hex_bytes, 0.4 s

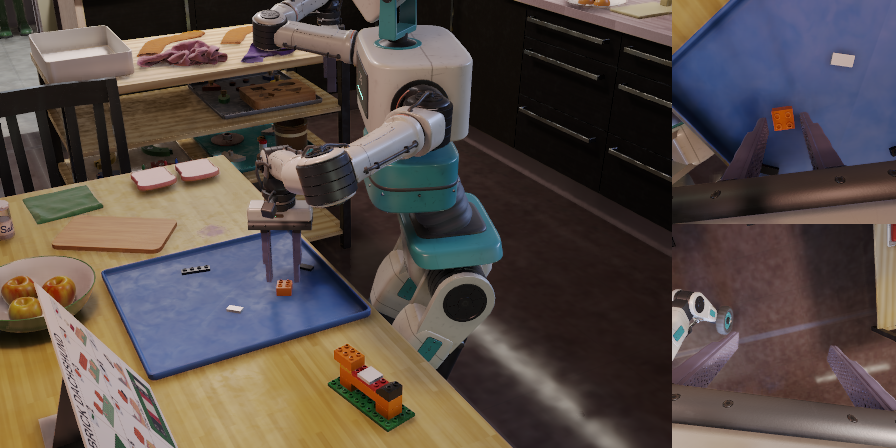R -29 704 2265, 0 100 0, -9 0 100, 128. L -126 874 1456, 0 100 0, -100 0 3, 46. Base. Camera 1682, -1 46 89, 100 2 0

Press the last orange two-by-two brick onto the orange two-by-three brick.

8008008008008008000008027FC902800800800A3A800800800
